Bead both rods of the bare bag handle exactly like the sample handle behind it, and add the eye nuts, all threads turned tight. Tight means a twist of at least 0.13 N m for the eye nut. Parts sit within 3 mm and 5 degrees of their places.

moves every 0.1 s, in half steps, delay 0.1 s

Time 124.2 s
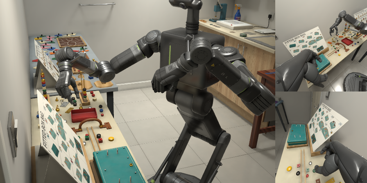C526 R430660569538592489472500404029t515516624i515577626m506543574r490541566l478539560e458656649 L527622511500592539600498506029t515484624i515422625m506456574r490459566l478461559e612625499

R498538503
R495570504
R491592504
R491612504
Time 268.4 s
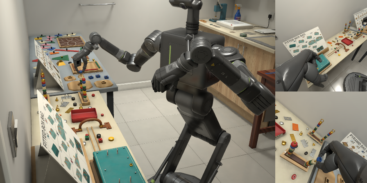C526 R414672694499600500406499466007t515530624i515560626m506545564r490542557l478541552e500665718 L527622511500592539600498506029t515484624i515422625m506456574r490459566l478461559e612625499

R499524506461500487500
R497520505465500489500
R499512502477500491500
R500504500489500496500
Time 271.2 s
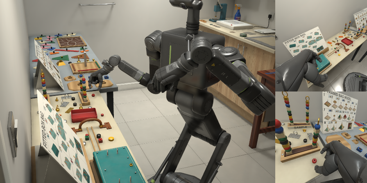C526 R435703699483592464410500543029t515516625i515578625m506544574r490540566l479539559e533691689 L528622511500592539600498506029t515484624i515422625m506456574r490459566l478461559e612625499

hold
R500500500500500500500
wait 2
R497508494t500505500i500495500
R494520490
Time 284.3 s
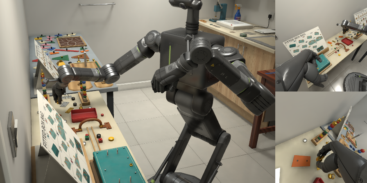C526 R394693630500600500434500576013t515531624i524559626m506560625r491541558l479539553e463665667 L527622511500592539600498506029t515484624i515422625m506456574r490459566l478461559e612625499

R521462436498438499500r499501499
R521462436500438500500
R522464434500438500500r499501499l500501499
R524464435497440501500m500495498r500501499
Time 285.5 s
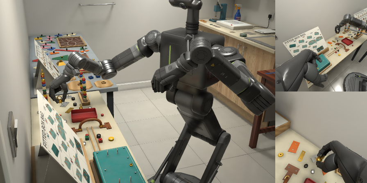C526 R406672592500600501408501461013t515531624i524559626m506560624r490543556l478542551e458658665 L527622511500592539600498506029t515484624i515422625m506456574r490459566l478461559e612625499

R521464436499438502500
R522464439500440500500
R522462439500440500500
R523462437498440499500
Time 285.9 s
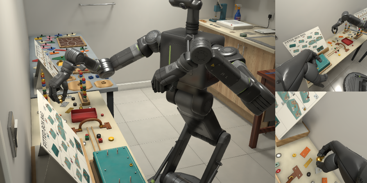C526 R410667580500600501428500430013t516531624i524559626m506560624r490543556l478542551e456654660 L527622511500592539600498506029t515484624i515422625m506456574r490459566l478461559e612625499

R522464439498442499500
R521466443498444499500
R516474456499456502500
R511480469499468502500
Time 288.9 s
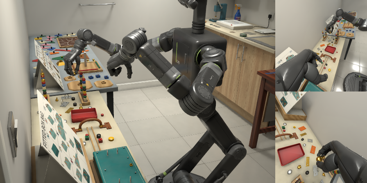C526 R416658656500600500428500430012t515532624i525559626m506560625r490543556l478542551e493646707 L484622552521592533588497453029t515484624i515422625m506456574r490459566l478461559e548625498

B496501468
B498500482
hold
Rt502513496m500494497
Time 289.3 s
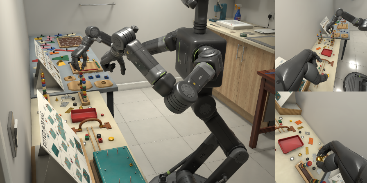C526 R420657669500600500423500436012t515532624i525559626m506560625r490543556l478542551e500646713 L480622560523592532584497446029t515484624i515422625m506456574r490459566l478461559e541625501

hold
hold
hold
hold
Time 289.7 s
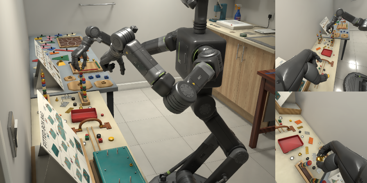C526 R420658669500600500423500436012t515532624i525558626m506560625r490543556l478542551e499646713 L480622560523592532584498446029t515484624i515422625m506456574r490459566l478461559e542625501

hold
hold
R501500498500492500500
R502504497500480500500
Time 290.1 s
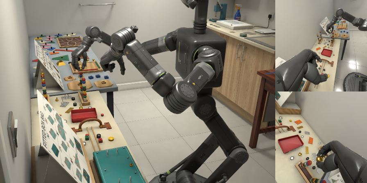C526 R420658669500600500423500436012t515532624i525558626m506560625r490543556l478542551e499646713 L480622560523592532584498446029t515484624i515422625m506456574r490459566l478461559e542625501

R501510494500466500500
R500514493500454500500
R500516493499446502500
R500516493499442502500t503514496
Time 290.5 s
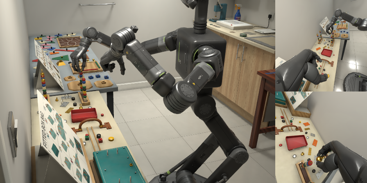C526 R420660668501600500441501419012t515532624i525558626m506560625r490543556l478542551e498645711 L480622560523592532584498446029t515484624i515422625m506456574r490459566l478461559e542625501

R501516491500444500500
R501514491500448500500
R501512491500458500500
R500508496500470500500i497491497
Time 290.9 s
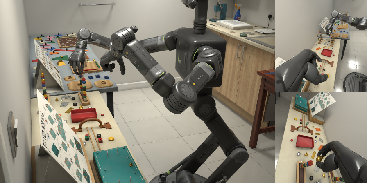C526 R419664666500600500474500403012t516532624i525559626m506559625r490543556l478542551e494640705 L480622560523592532584498446029t515484624i515422625m506456574r490459566l478461559e542625501

R501502498500484500500
hold
R503498502
hold
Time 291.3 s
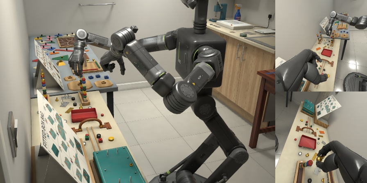C526 R419664665500600500484500401012t516532624i524559626m506559625r490543556l478542551e492637702 L480622560523592532584498446029t515484624i515422625m506456574r490459566l478461559e542625501

hold
R509500505499502502500
R515502511497506501500
R521504516496510500500
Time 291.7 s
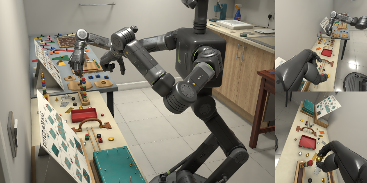C526 R420665666500600500483500402012t516532624i524559626m506559625r490543556l478542551e493639704 L480622560523592532584498446029t515484624i515422625m506456574r490459566l478461559e542625501

R522504517496510500500
R518506513496508500500
R514506508
R508508502t501513496
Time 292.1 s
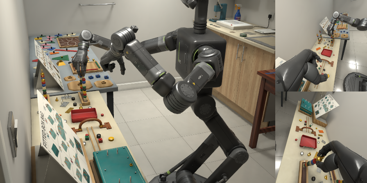C526 R423667669500600497477497403012t516532624i524559626m506559625r490543556l478542551e496644708 L480622560523592532584498446029t515484624i515422625m506456574r490459566l478461559e542625501

R504510500
R502512501
R502508501
R502506501
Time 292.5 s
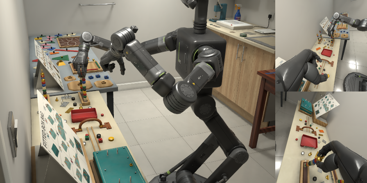C526 R424669669500600497477497403012t516531624i523559626m506559625r490543556l478542551e497645709 L480622560523592532584498446029t515484624i515422625m506456574r490459566l478461559e542625501

hold
R502502501
hold
hold
R502500501500522500500
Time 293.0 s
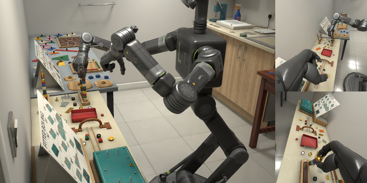C526 R424669669500600497477497403012t516531624i523559626m506559625r490543556l478542551e497645709 L480622560523592532584498446029t515484624i515422625m506456574r490459566l478461559e542625501

R502500501500548500500
R503500502500578500500
R503500502500598500500
R503500502500610500500
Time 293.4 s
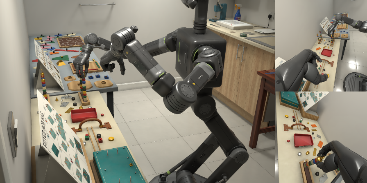C526 R424670669499600497444497417012t515531624i523559626m506559625r490543556l478542551e501650713 L480622560523592532584498446029t515484624i515422625m506456574r490459566l478461559e542625501

R502500501500612500500
R502500501500614500500
R500500500502614501500
R502500501502616501500
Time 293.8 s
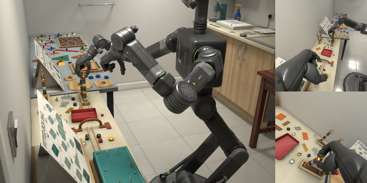C526 R424670669498600498402497479012t515531624i523559626m506559625r490543556l478542551e507657714 L480622560523592532584498446029t515484624i515422625m506456574r490459566l478461559e542625501

R502500501500614500500
R502500501500614500500
R502500501501610498500
R502498501503580499500
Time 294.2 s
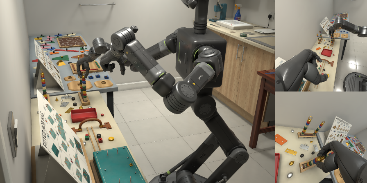C526 R423670669497600501420497560012t515531624i523558626m506559625r490543556l478542551e500658697 L480622560523592532584498446029t515484624i515422625m506456574r490459566l478461559e541625501

R503498502501548498500
R502500504500530500500
R502500504500526500500
R498492499501524503500e496502451
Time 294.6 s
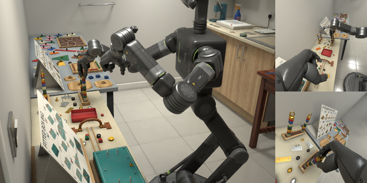C526 R423670669497600502438497578012t515531624i523558626m506559625r490543556l478542551e498657691 L480622560523592532584498446029t515484624i515422625m506456574r490459566l478461559e542625501

R498494499500522500500e511526405
R503502502499524497500e515526402
R508504502499526497500
R505498503502526501500e500492456
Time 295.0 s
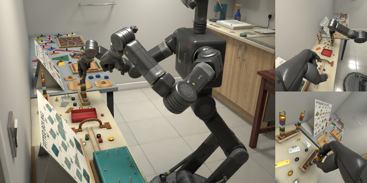C526 R423670669498600502452498588012t514531624i523558626m506559625r490543556l478542551e499660677 L480622560523592532584498446029t515484624i515422625m506456574r490459566l478461559e542625501

R500498504502536501500e498482436
R501500503500550500500e496468415
R502500501500544500500
hold
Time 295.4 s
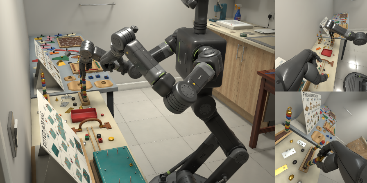C526 R423670669498600502480497598012t514531624i523558626m506559625r490543556l478542551e499655662 L480622560523592532584498446029t515484624i515422625m506456574r490459566l478461559e542625501

Re499494490
R502500504500500500500
hold
hold
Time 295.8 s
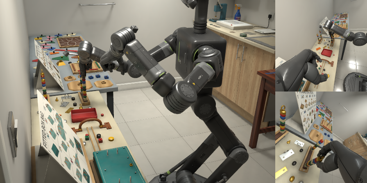C526 R423670669498600503482497598012t514531624i523558626m506559625r490543556l478542551e499654661 L480622560523592532584498446029t515484624i515422625m506456574r490459566l478461559e542625501

Rt502509498i499495498m500497499
R502500501500498500500t500501500i500499500m500499500
Rt500499500i500501500m500501500
R503500502500494500500t500498500i500501500m500501500
R502498504498478499500t500498500i500502500m500502500e503518527
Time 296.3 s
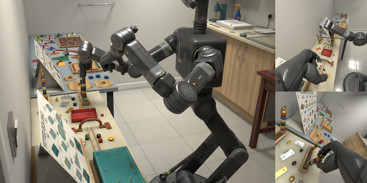C526 R423670669498600503481497598015t514530624i524560626m506561625r490543556l478542551e499654661 L480622560523592532584498446029t515484624i515422625m506456574r490459566l478461559e542625501

R501496503498456499500t500497500i499502500m500503500e506532554
R502496504497426498500t500495500i500509500m500507500r500499502l500499502e514544575
R503498502497402498500t501497500i500507499r500499504l500499503
R503496502497390498500t501499500r500497505l501498506
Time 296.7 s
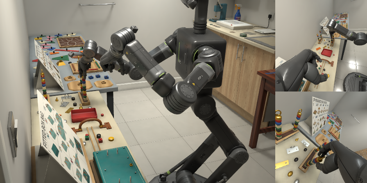C526 R424670669499600501439499580027t514525624i524567626m506567625r490542558l478541552e502663674 L480622560523592532584498446029t515484624i515422625m506456574r490459566l478461559e542625501

R503496502498390499500m501501500r500499506l500499504e522532582
R502496501498390499500l500500502e515516594
R502498504500388500500r500500504l500500502
R502498504498388499500r500500502
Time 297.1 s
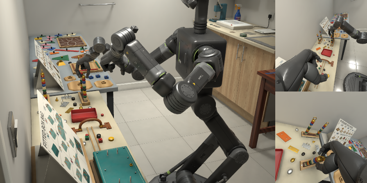C526 R424670668500600501401500516027t515525624i524568625m507568625r490540564l478540557e506667690 L480622560523592532584498446029t515484624i515422625m506456574r490459566l478461559e542625501

R501496505497388501500r500500502
R500496504498388499500l501500501
R500496504497390501500r500500501l501500501
R499496502497388501500
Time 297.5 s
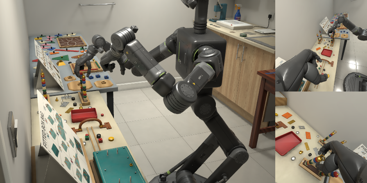C526 R424670669500600501418501443027t515525624i524568625m507568625r490540566l479540558e505663700 L480622560523592532584498446029t515484624i515422625m506456574r490459566l478461559e542625501

R499496502497392501500l500499501
R501496503498406499500
R501496503498424499500
R502496501499454502500
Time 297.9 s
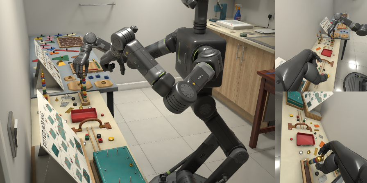C526 R424669669501600500469500405027t515525624i524568625m507568625r490540566l478539559e497651701 L480622560523592532584498446029t515484624i515422625m506456574r490459566l478461559e542625501

R503496499499482502500
hold
hold
hold
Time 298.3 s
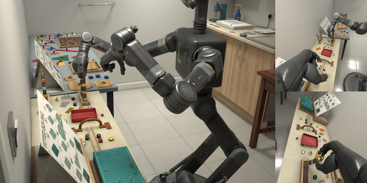C526 R424669669500600500477500403027t515525624i524568625m507568625r490540566l478539559e496649701 L480622560523592532584498446029t515484624i515422625m506456574r490459566l478461559e542625501

Rt500505500i500496500m500495500
R503498502500502500500
Rt500505500m500495500
R503498502500502500500t500504500i500496500m500495500
R503498502500502500500t500505500m500498500
